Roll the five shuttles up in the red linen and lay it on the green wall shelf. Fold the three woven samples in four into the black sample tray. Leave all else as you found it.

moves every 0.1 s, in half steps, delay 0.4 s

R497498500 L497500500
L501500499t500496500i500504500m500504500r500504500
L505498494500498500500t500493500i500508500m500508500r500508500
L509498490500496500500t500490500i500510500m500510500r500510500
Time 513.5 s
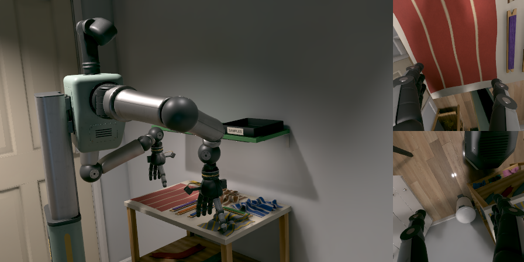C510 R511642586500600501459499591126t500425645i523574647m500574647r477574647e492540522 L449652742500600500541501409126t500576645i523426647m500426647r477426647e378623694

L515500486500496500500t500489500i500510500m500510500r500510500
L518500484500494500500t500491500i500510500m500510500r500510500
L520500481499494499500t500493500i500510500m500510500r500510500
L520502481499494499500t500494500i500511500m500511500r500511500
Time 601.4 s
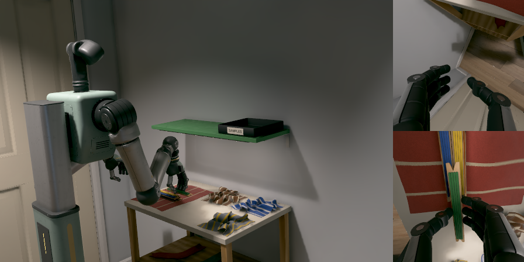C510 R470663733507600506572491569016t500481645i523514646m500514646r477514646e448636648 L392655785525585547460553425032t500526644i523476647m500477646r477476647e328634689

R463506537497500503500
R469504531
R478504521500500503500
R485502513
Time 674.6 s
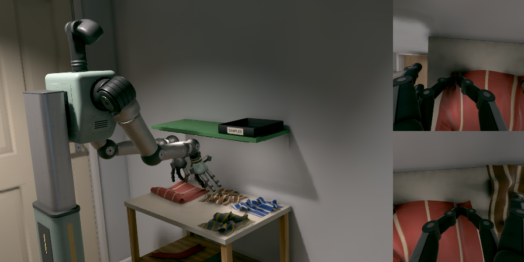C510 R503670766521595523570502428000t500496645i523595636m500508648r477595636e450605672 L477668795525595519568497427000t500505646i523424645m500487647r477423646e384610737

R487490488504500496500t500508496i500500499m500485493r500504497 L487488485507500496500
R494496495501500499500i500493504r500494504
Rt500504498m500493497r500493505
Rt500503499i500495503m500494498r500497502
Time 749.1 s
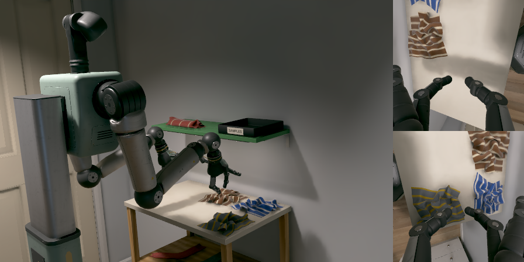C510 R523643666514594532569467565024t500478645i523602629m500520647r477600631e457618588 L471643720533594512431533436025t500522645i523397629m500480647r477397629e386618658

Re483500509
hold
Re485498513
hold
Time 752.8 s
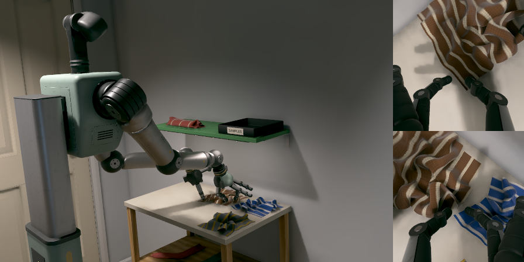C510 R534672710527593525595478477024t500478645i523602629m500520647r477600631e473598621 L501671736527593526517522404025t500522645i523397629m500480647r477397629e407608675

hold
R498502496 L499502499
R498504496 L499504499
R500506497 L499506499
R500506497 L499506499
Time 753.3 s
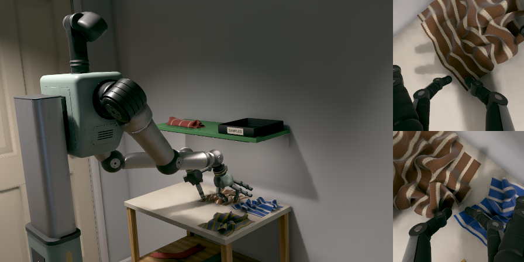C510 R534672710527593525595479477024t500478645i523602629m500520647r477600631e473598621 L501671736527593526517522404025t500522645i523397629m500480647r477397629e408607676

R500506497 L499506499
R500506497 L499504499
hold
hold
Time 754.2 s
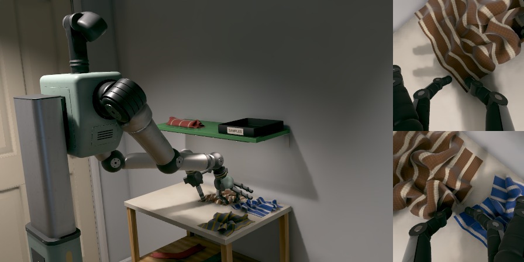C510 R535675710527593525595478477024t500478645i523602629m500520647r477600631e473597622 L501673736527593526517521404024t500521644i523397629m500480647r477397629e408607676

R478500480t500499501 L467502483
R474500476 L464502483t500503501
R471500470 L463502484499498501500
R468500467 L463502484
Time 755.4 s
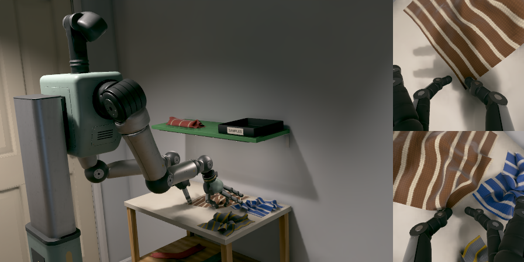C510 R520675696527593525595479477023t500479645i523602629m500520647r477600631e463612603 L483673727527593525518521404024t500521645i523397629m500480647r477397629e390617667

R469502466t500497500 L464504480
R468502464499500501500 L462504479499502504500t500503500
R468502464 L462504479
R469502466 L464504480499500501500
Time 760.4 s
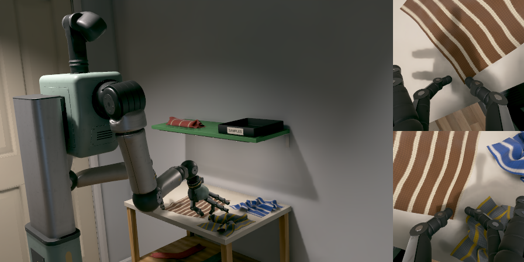C510 R504674677525594524595480477023t500479645i523602629m500520647r477600631e456619581 L453673714525594523517519403025t500522645i523397629m500480647r477397629e362620653

hold
Lt500501501
hold
hold
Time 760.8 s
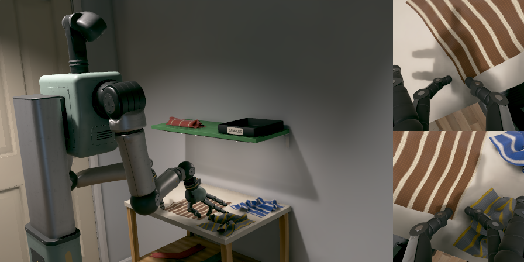C510 R501674673525594524595480477023t500479645i523602629m500520647r477600631e455619578 L453673714525594523517520403025t500522644i523397629m500480647r477397629e362620653

R500490500t500493501m500503500 L499492501t500506501m500496500
R501478501499498499500t500488500m500507500 L502480504t500511501m500493500
R507478507497490500500t500488500m500510500 L506478508500506503500t500512500m500490500
R510488510493482502500m500511500 L509486508499514507500t500510500m500490500
R510492512492476500500 L513494509497518509500t500505500
R512494514492474500500 L517494514499520510500
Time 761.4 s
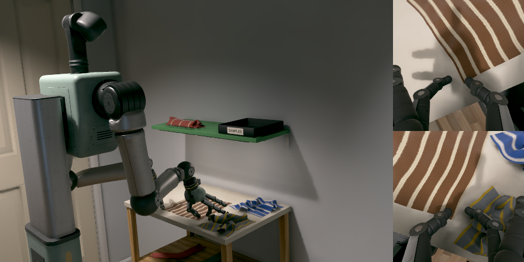C510 R501673673525594524595480477028t500475645i523602629m500521647r477600631e457619578 L453672715525594523517520403029t500524645i523397629m500478647r477397629e362620655

R512494514490472502500 L517494514499522510500
R512494514489472500500 L517494514499524510500
R510494515490472499500 L520496513499524510500
R512496517492472500500 L522496515499522510500
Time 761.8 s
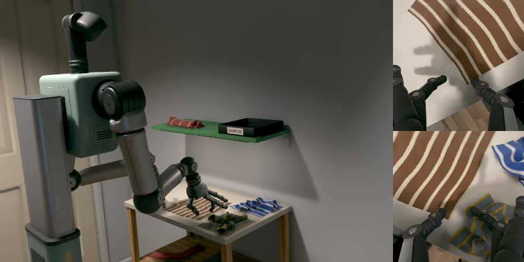C510 R504671675521595522598480493049t500466645i523602629m500532647r477600631e457619582 L455670717522595520506519402049t500534645i523397629m500468647r477397629e368620659

R512496517490472502500 L522496515498522511500
R511496518489472500500 L523496516498524511500
R511496518489470500500 L523498516499524510500
R512496517490470502500 L522498515497522509500
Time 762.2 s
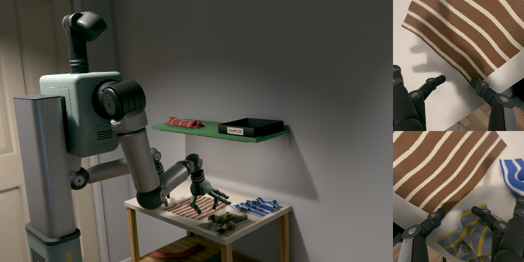C510 R506670679516597519597481515050t500465645i523602629m500533647r477600631e460617588 L460669720518597516487518402050t500534645i523397629m500467647r477397629e375620663

R513496518492472500500 L520496513497522509500
R512498519492472500500 L520496513497522509500
R513500518492472503500 L519500515495522509500
R515500519492474506500 L519502515492524506500
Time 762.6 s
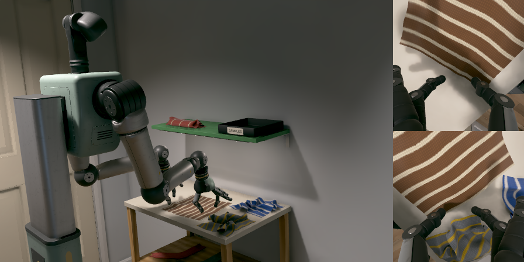C510 R509670683511598514591484538050t500465645i523602629m500533647r477600631e463614596 L465669724512599511469515406050t500534645i523397629m500467647r477397629e384618668

R516500521492474509500 L517502514490524505500
R516502518490474510500 L519504512490522505500
R513504518493476510500 L516504512492518503500
R512504514495480509500 L513504509493516502500
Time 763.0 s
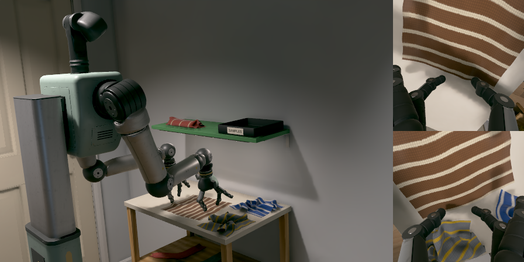C510 R512670687506599509581489557050t500465645i523602629m500533647r477600631e467610604 L469669728507600506452509413050t500534645i523397629m500467647r477397629e392615673

R507502510497486506500 L509502505494512503500
R505500507497492503500 L506500503496508502500
R501500501499496501500
hold
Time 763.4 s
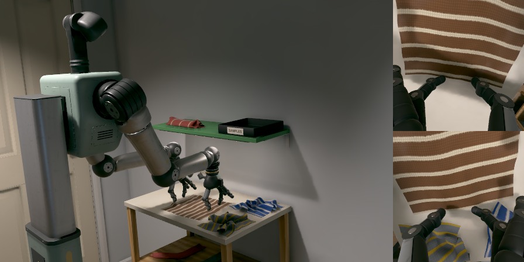C510 R515671692497600504569499572050t500465645i523602629m500533647r477600631e471604613 L473670730504600498439501421050t500534645i523397629m500467647r477397629e400611676

hold
L499498499
hold
hold
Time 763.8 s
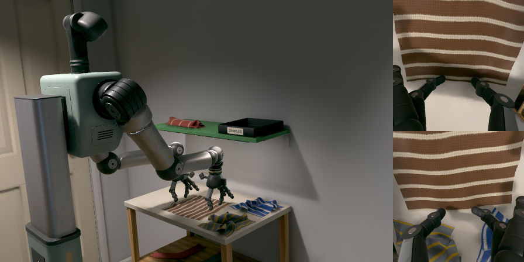C510 R516672693495600502565502576050t500465645i523602629m500533647r477600631e473602616 L475671731503600495435498424050t500534645i523397629m500467647r477397629e402610677

R500498497
R501498496
hold
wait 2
R499502499 L499502499
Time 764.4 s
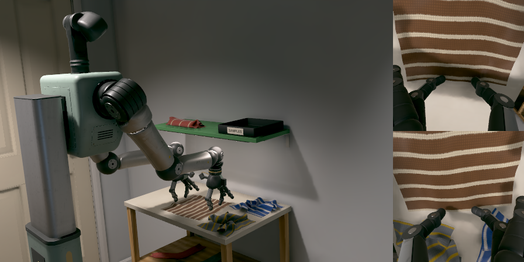C510 R516672693495600502565502576050t500465645i523602629m500533647r477600631e473602616 L475671731503600495435498424050t500534645i523397629m500467647r477397629e402610677

R497506500 L497504497
R497508500 L497508494
R497512500 L497512494
R497512500 L496512496
R497510500 L496510496
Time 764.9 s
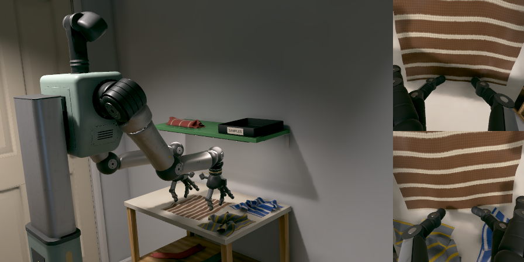C510 R516672693495600502565502576050t500465645i523602629m500533647r477600631e473602616 L475671731503600495435498424050t500534645i523397629m500467647r477397629e402610677

R497506500 L497506494
R496504499 L497504494
R497502497
Lm500501500
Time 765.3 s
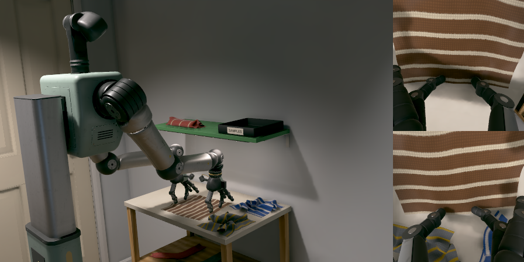C510 R516675694495600502565502576050t500465645i523602629m500533647r477600631e473601616 L474674731503600495435498424050t500534645i523397629m500467647r477397629e401610677

hold
hold
Rt500504500m500497500r500502498 Lt500495499m500503500
Rt500505500m500495500 Lt500494499m500505500
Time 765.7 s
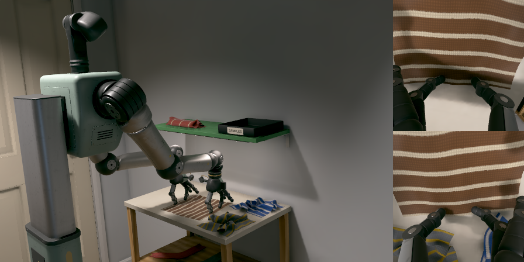C510 R516676694495600502565502576050t500465645i523602629m500533646r477600631e473601616 L474674730504600495435499424050t500534645i523397629m500467646r477397629e401610677

R499502499t500505500
Rt500506499m500495500 Lt500495500
Rt500506499m500495500 Lt500495500m500504500
Rm500495500
R498502496t500505500 Lt500495500m500504500
Rt500504500m500496500 Lt500496500m500504501
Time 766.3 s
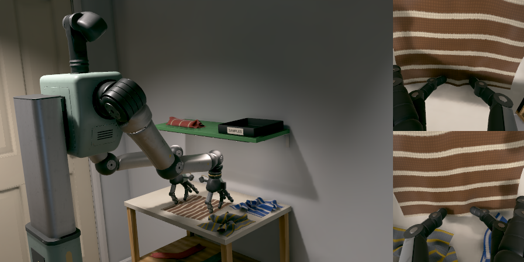C510 R516676694495600502565502576042t500469645i523602629m500529646r477599632e474601617 L474674730504600495435499424042t500529645i523397629m500470646r477397629e401610677

Rt500504500m500496500 Lt500496500
Rt500504500m500496500 Lt500496500m500504500
Rt500504500m500496500 Lt500496500m500505500
Rt500504500m500496500 Lt500496500
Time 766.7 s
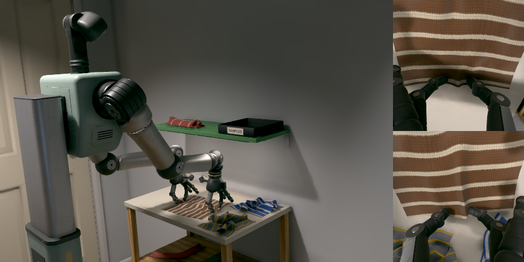C510 R516676694495600502565502576033t500475645i523602629m500525646r477599632e474601617 L474674730504600495435499424033t500524645i523397629m500473646r477397629e401610677

Rt500504500m500496500 Lt500496500m500504500
Rt500504500m500496500 Lt500496500m500504500
Rt500504501m500496501 Lt500496500
Rt500504501m500496501 Lt500496501m500503501
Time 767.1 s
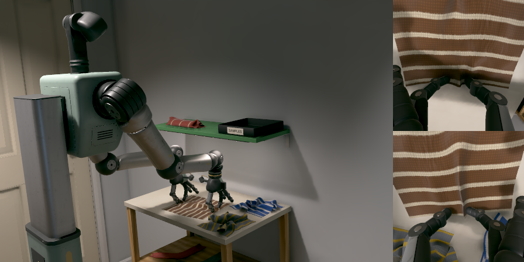C510 R516676694495600502565502576024t500479644i523602629m500521646r477599632e474601617 L474674730504600495435499424025t500520645i523397629m500477646r477397629e401610677

Rt500504500m500496500 Lt500496501m500503501
Rt500505500m500495500 Lt500495500m500504500
Rt500505500m500495500 Lt500494500m500505500
Rt500505500m500495500 Lt500494500m500505500
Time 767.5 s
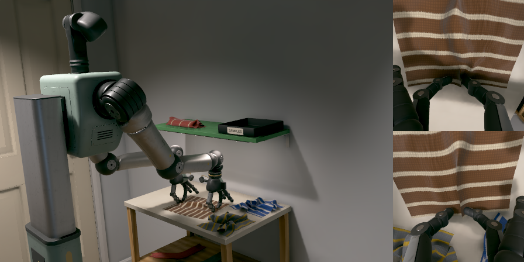C510 R516676694495600502565502576016t500482645i523602629m500516647r477599632e474601617 L474674730503600495435499424017t500516645i523397629m500481646r477397629e401610677

Rt500505500m500495500 Lt500495500m500504500
Rt500505500m500495500 Lt500495500m500505500
Rt500505500m500495500 Lt500495500m500505500
Rt500505500m500494500 Lt500495500m500505500
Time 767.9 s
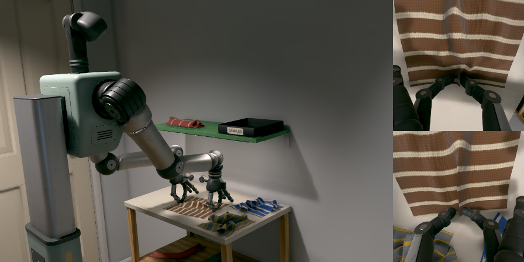C510 R516676694495600502565502576006t500487645i523602629m500511647r477599632e474601617 L474674730503600495435498424007t500510645i523397629m500485646r477397629e401610677

Rt500504498m500493497 Lt500495500m500506500
Rt500513494i500496504m500480490r500501499 Lt500498499m500502499
Rt500521489i500494505m500470482r500498502 Lt500490495i500503502m500515494r500503502
Rt500523488i500494505m500467480r500495504 Lt500482490i500506505m500526486r500506505
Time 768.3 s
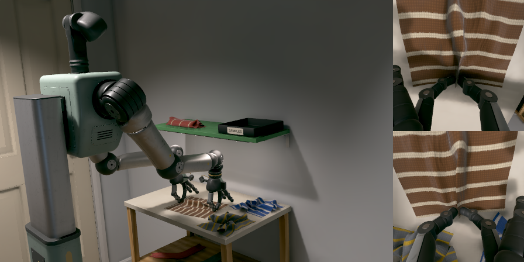C510 R516676694495600502565502576002t500490646i523602629m500509648r477599632e474601617 L474674730503600495435498424001t500506646i523397629m500488647r477397629e401610677

Rt500522488i500494505r500494505 Lt500477487i500506505m500534481r500506505
Ri500494505r500494505 Li500506505r500506505
Ri500493505r500495504 Li500506505r500506505
Li500507505r500507505
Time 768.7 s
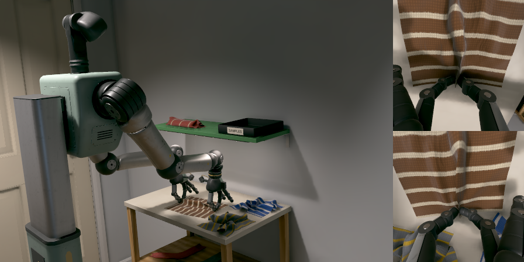C510 R516676694495600502565502576000t500491645i523597633m500509647r477597634e474601617 L474674730503600495435498424000t500506645i523400631m500488647r477400631e401610677

Rr500498502 Li500507504r500507504
Ri500496503 Li500507504r500507504
Ri500495503 Li500507504r500507504
Ri500496502r500498501 Li500507504r500507504
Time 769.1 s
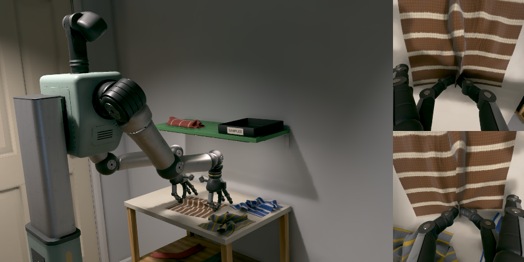C510 R516676694495600502565501576000t500491645i523590639m500509647r477590639e474601617 L474674730503600495435499424000t500505645i523407637m500488647r477407637e401610677

Ri500499500r500497502 L497504497499500501500i500507504r500507504
Ri500499501r500497502 Li500506503r500506503
R498504496499500501500i500496502r500497501 Lm500534481
Ri500497501r500499500 Li500503501
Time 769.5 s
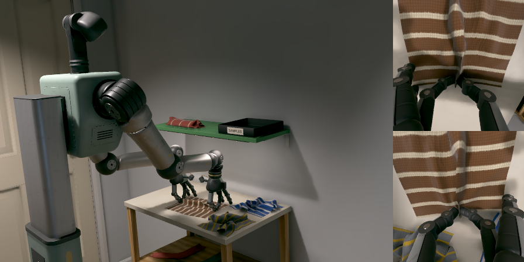C510 R516676694495600502565501576000t500491645i523585642m500509647r477588640e474601617 L474674730503600495435499424000t500505645i523416642m500488647r477416642e401610677

Ri500501499r500499500
Ri500499500r500496502 L497504497499500501500r500501500
R498504496499500501500i500497501
Rr500496502
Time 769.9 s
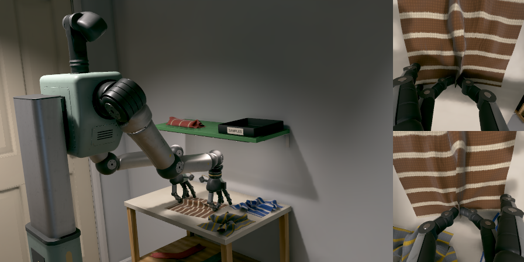C510 R516676694495600502565502576000t500491645i523582644m500509647r477584642e474601617 L474674730503600495435498424000t500505645i523422645m500488647r477421645e401610677

Ri500496502r500497501 L499504499499500501500
R498504496497500500500
Ri500498501r500498501 L497504497499500501500
R498504496499500501500
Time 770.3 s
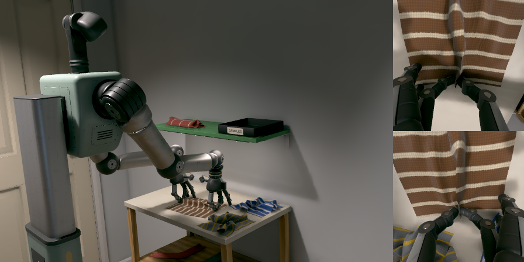C510 R516676694494600502565502576000t500491645i523580644m500509647r477581644e474600617 L474674730503600494435497424000t500505645i523423645m500488647r477422645e402610677

hold
hold
hold
hold
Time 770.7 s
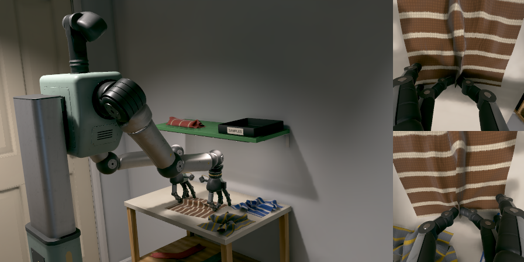C510 R516676694494600501565503576000t500491645i523578645m500509647r477578645e474600618 L474674730502600494435497424000t500505645i523423645m500488647r477422645e402610678

R497496494500500500500 L497496497500500500500
R494488492501500499500 L496488496501500499500
R493476493503500497500 L496476496503500497500
R491466492504500496500 L497466494503500497500
R493460490504500496500 L497462494506500497500
R493460490507502495500 L498458496507502495500
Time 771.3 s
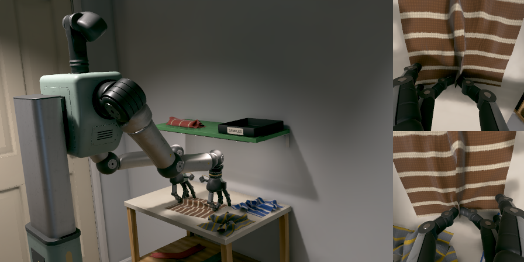C510 R516675694494600501565503576000t500491645i523577645m500509647r477578645e473601616 L474674730502600494435497424000t500505645i523423645m500488647r477422645e401610677

R491460489508502494500 L500458497508504494500
R490458488508504491500 L498460496508504491500
R491458489510504493500 L498458496510504490500
R492460488510504493500 L498458496511504491500
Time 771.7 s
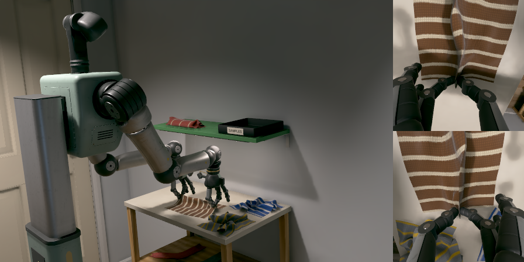C510 R514668692497600504565498576000t500491645i523577645m500509647r477578645e470606612 L473666730505600498435502424000t500505645i523423645m500488647r477422645e399612675

R495460490510506490500 L501460499511504491500
R498462493510506490500 L503464500510506490500
R500464497512504490500 L506466503511506488500
R501466499514504488500 L510466507512504487500
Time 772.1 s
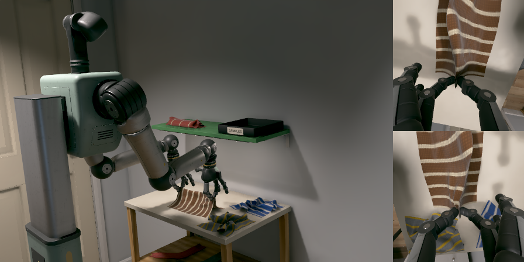C510 R513659690503599512567489573000t500491645i523577645m500509647r477578645e466610606 L474657729512599504433511427000t500505645i523423645m500488647r477422645e395614672

R506470500511506488500 L512470508511504488500
R506474503510504490500 L512476508510504490500
R504482501508502494500 L509482505508504494500
R501488501506502497500 L507488504506502497500
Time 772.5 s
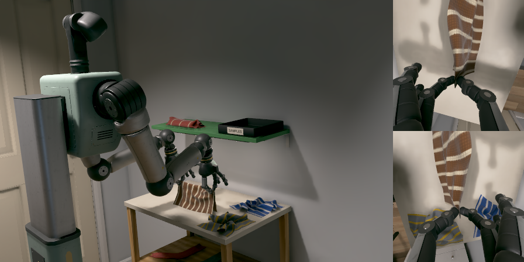C510 R513651690512597520568477569000t500492645i523577645m500509647r477578645e465613600 L475649730520597512431523431000t500505645i523423645m500488647r477422645e393615670

hold
hold
hold
hold
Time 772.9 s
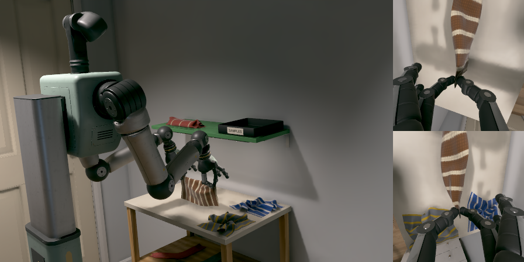C510 R514646690519595526569469566000t500492645i523577645m500509647r477578645e467613597 L477645732526595518431531435000t500505645i523423645m500488647r477422645e392615671

hold
L498498496
hold
hold
